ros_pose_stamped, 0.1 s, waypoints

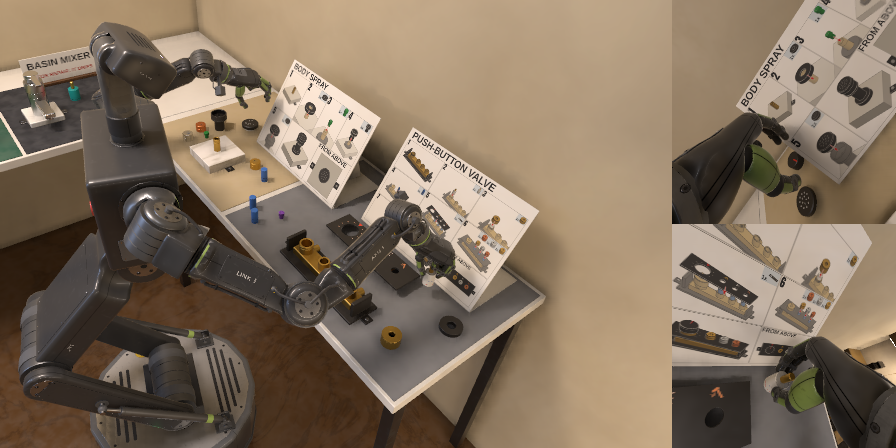R 655 -283 79, 0 -1 -100, 96 -27 0, 21, tips 15 28 124, 24 64 125, 6 65 125, -10 41 57, -22 41 52. L 417 481 164, 31 22 -93, -95 4 -31, 56, tips 15 -11 124, 24 -82 125, 6 -83 125, -10 -40 66, -22 -39 60. Base. Camera 37 -1032 1037, 32 68 -66, 93 -36 8
right_pose: {position: {x: 0.6552, y: -0.2835, z: 0.0789}, orientation: {x: 0.796, y: 0.605, z: -0.003, w: 0.001}}
right_gripper: {position: 0.0207}
right_thumb: {thumb_x: 0.0154, thumb_y: 0.0283, thumb_z: 0.1240}
right_index: {index_x: 0.0239, index_y: 0.0635, index_z: 0.1252}
right_middle: {middle_x: 0.0063, middle_y: 0.0645, middle_z: 0.1254}
right_ring: {ring_x: -0.0097, ring_y: 0.0412, ring_z: 0.0571}
right_little: {little_x: -0.0215, little_y: 0.0405, little_z: 0.0520}
left_pose: {position: {x: 0.4168, y: 0.4812, z: 0.1635}, orientation: {x: -0.691, y: 0.697, z: -0.032, w: 0.190}}
left_gripper: {position: 0.0560}
left_thumb: {thumb_x: 0.0150, thumb_y: -0.0112, thumb_z: 0.1244}
left_index: {index_x: 0.0236, index_y: -0.0819, index_z: 0.1254}
left_middle: {middle_x: 0.0060, middle_y: -0.0825, middle_z: 0.1254}
left_ring: {ring_x: -0.0101, ring_y: -0.0402, ring_z: 0.0664}
left_little: {little_x: -0.0215, little_y: -0.0390, little_z: 0.0596}
base: {forward: 0.0000, left: 0.0000, turn_left: 0.000}

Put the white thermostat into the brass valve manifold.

right_pose: {position: {x: 0.6111, y: -0.2467, z: 0.1042}, orientation: {x: 0.796, y: 0.606, z: -0.001, w: 0.003}}
right_gripper: {position: 0.0064}
right_thumb: {thumb_x: 0.0154, thumb_y: 0.0393, thumb_z: 0.1220}
right_index: {index_x: 0.0229, index_y: 0.0584, index_z: 0.1241}
right_middle: {middle_x: 0.0061, middle_y: 0.0577, middle_z: 0.1230}
right_ring: {ring_x: -0.0107, ring_y: 0.0423, ring_z: 0.0558}
right_little: {little_x: -0.0212, little_y: 0.0408, little_z: 0.0518}
left_pose: {position: {x: 0.4169, y: 0.4811, z: 0.1635}, orientation: {x: -0.688, y: 0.700, z: -0.033, w: 0.189}}
left_gripper: {position: 0.0562}
left_thumb: {thumb_x: 0.0151, thumb_y: -0.0110, thumb_z: 0.1244}
left_index: {index_x: 0.0236, index_y: -0.0813, index_z: 0.1254}
left_middle: {middle_x: 0.0058, middle_y: -0.0820, middle_z: 0.1254}
left_ring: {ring_x: -0.0101, ring_y: -0.0403, ring_z: 0.0667}
left_little: {little_x: -0.0207, little_y: -0.0388, little_z: 0.0594}
base: {forward: 0.0004, left: 0.0003, turn_left: 0.000}
